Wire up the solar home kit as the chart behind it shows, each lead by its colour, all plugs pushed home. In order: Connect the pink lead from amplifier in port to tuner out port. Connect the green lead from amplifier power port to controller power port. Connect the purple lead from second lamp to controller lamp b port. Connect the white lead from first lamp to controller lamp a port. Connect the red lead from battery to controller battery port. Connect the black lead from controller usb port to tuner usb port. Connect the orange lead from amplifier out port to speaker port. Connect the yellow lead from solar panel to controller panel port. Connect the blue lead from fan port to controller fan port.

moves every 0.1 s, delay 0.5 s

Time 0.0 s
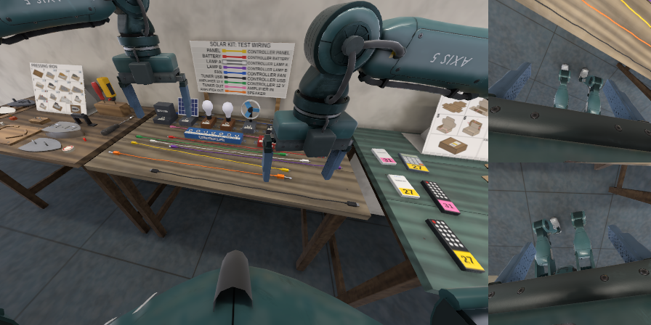C542 R524560304500600500600500503110e597516295 L448547346500600501600500504110e402504287

hold
R500497500 L500497500
R500491500e500491500 L500491500e500491500
R500483500e500482500 L500483500e500482500
R500477500e500478500 L500477500e500478500
R500474500e499477500 L500474500e501478500
R500475500e499477500 L500475500e501478500
R500479500e500479500 L500479500e500478500
R500480500e500479500 L500480500e500478500
R500481500e500479500 L500480500e500479500
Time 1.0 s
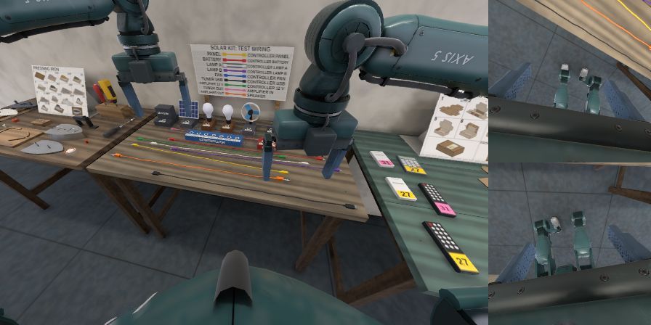C542 R524560305500600500600500503110e597517295 L448547346500600501600500504110e402505287

R500485500e501482500 L500485500e499481500
R500492500e501489501 L500493500e498489500
L500499500
hold
R500500500
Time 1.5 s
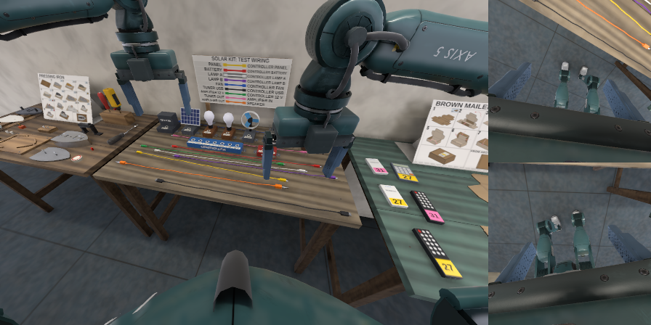C542 R524559305500600500600500503110e597517294 L448546346500600500600500504110e402505287

hold
hold
B504502498
B511507495
B520513490
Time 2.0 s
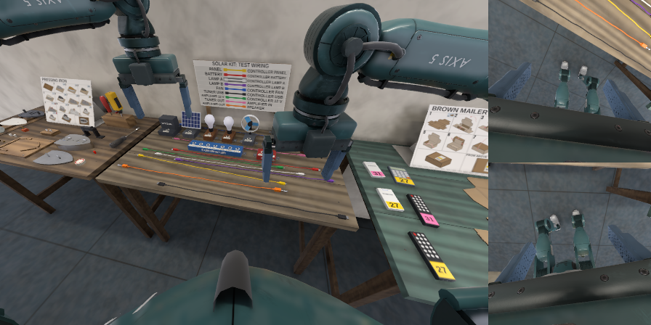C542 R524561304500600500600500503110e597516295 L448548346500600501600500504110e402504287

B528518486
B536522483
B543526480
B548530477
B552532474
B555534473
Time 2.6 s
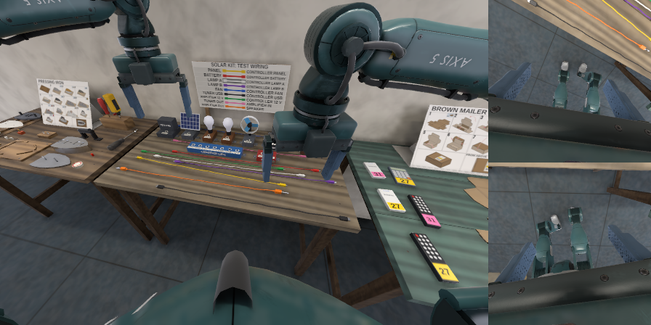C542 R524560305500600500600500503110e597516295 L448547346500600501600500504110e401504287

B557535472
B558535472
B557534473
B554533474
B550530475
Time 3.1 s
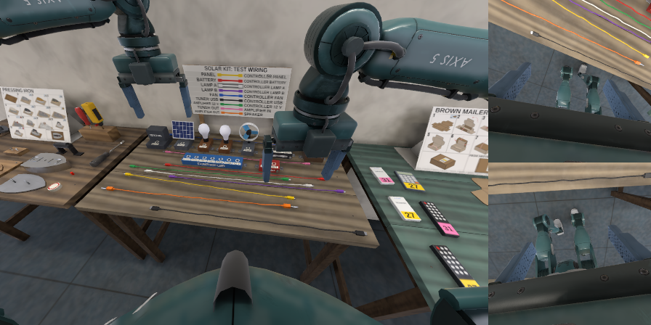C542 R524560304500600500600500503110e597516295 L448547346500600501600500504110e402504287

B545527478
B539524481
B532520485
B524515488
B515510492
